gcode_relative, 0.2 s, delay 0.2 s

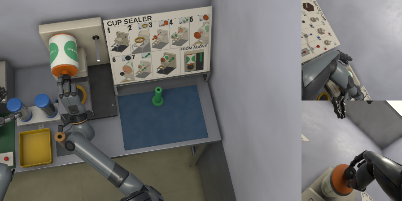R 635 -180 1056, 96 -29 0, 3 13 99, 20, tips 13 22 123, 26 70 124, 6 45 63, -14 43 56. L 562 9 1204, 28 -95 16, -96 -27 9, 96, tips 17 13 122, 29 -106 123, 6 -107 125, -18 -107 121. Base. Camera 15 -227 2228, 32 -16 -93, -44 -90 1

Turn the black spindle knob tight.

T1 G91 G1 X0.1 Y0.0 Z-0.3 A2.3 B-1.0 C0.0 S4.3
